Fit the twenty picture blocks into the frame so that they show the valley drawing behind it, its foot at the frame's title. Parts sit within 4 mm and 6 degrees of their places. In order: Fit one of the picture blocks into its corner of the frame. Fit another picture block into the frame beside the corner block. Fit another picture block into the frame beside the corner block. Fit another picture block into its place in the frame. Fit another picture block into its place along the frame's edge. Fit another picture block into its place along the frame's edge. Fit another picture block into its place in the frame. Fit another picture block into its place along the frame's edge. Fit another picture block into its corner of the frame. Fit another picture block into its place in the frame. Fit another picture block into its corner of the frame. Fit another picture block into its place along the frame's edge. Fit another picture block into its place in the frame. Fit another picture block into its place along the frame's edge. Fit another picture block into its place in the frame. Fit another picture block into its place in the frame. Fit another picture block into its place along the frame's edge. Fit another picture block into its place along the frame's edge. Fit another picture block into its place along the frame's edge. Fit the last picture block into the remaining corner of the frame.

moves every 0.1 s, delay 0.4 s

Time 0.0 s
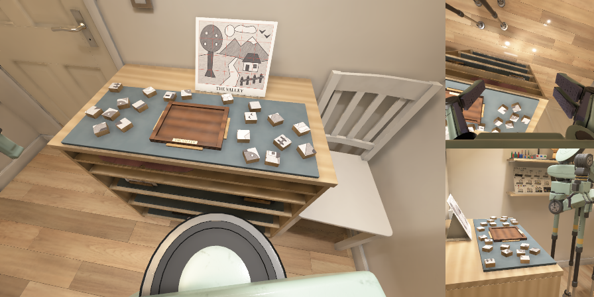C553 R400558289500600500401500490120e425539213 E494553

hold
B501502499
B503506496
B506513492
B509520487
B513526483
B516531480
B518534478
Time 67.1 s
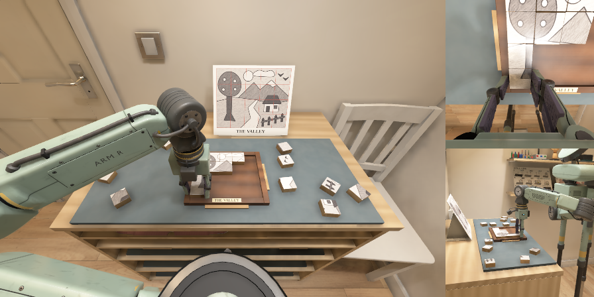C545 R484604315500600500600500500046e415555257 E500545

R489486499500496500500e500494488
R476490498500491500500e499497477
R461495497500486500500e497504465
R450498496500482500500e498506458
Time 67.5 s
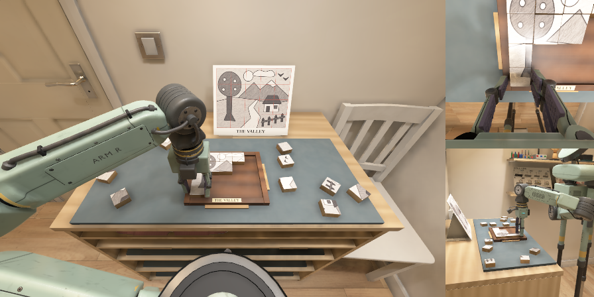C545 R483601315500600500600500500046e415555257 E500545

R445500495500480500500e504494451
R445500494500479501500e508488455
R443501494500479501500e507496462
R443502495500479501500e504504471
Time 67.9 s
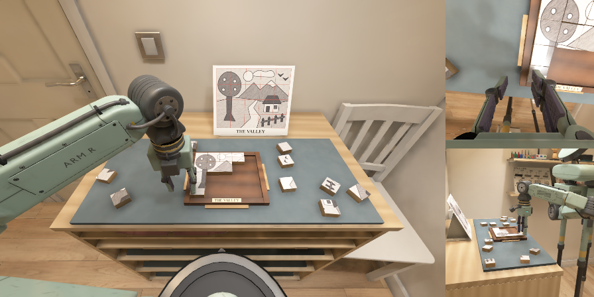C545 R474598314500600500599500512046e414554248 E500545

R447503496500481500500e503506478
R455503496500484501500e503503485
R468503497500488501500e503500491
R483502499500493501500e501501496
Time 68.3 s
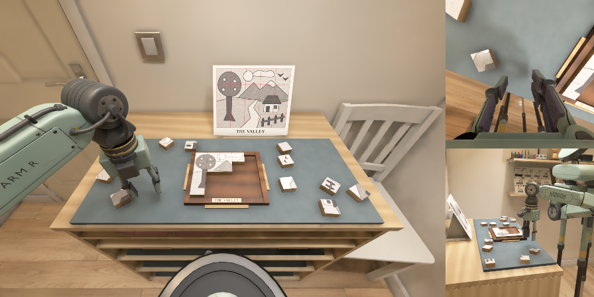C545 R448598312501600500590499544046e416553230 E500545

R493501500e500501499
hold
hold
hold
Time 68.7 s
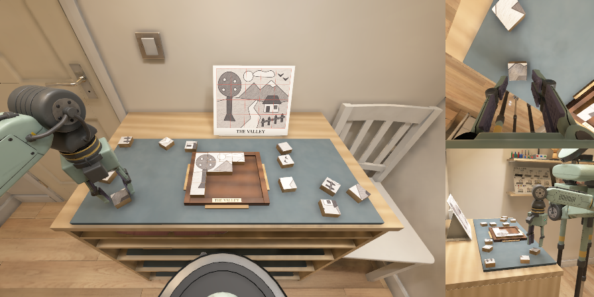C545 R431599310501600500578499562046e418555222 E500545

hold
R501507500
R501514500
R501517500
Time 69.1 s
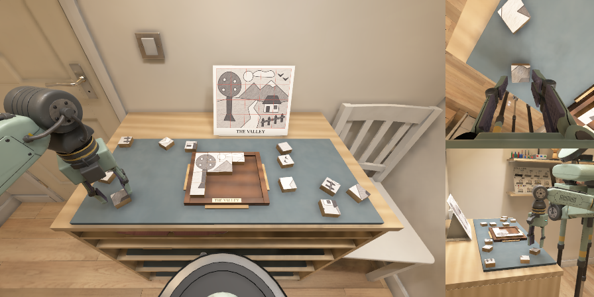C545 R430599310500600500578500563046e417555222 E500545

R500515501500500500485e499505499
R501509500
R500503500
hold
hold
